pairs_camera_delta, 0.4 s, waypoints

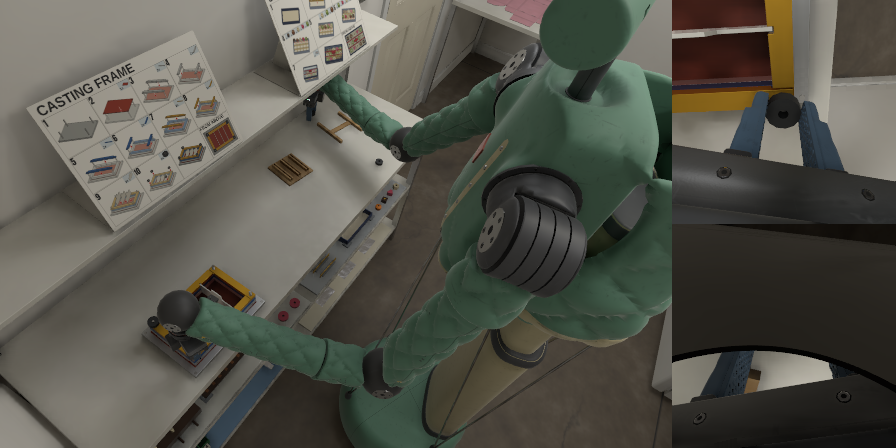R -103 -460 1883, -11 62 78, 26 -74 62, 56. L -360 314 1136, -11 61 78, 64 65 -42, 29. Base. Camera 2027, 12 -62 -78

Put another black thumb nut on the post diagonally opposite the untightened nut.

R: position x=+0 y=+0 z=+0 rotation rx=-0.1 ry=+0.0 rz=+0.0 grip=-56 | L: position x=-1 y=+1 z=-2 rotation rx=-0.4 ry=-0.3 rz=+0.1 grip=-28 | base forward=+0 left=+0 turn_left=+0.0
